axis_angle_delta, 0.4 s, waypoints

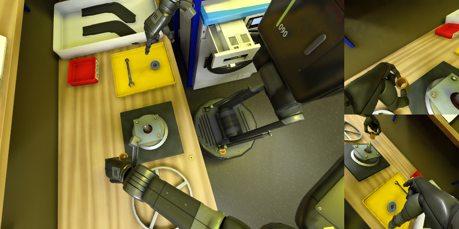R 384 -249 188, 0 0 -100, 97 26 0, 72, tips 15 -12 123, 15 105 124, 6 43 75, -10 40 66, -22 39 60. L 612 146 104, -3 -30 -95, -98 18 -2, 17, tips 17 -25 107, 18 -68 108, 6 -45 63, -10 -43 56, -22 -42 51. Base. Camera 412 222 710, -2 -31 -95, -97 23 -6

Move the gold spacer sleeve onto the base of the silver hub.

right position: 0.0 0.0 0.0; thumb: 0.0 0.0 0.0; index: 0.1 0.0 0.0; middle: 0.0 0.1 0.0; ring: 0.0 0.0 0.0; little: 0.0 0.0 0.1
left position: 0.0 0.0 -6.4; rotation: 0.39 -0.85 0.36 0.2; gripper: 0.2; thumb: 0.1 -0.9 -0.4; index: 0.1 1.0 -0.4; middle: 0.0 0.1 0.1; ring: 0.0 0.0 0.0; little: 0.0 0.0 0.0
base: 0.0 0.0 0.0
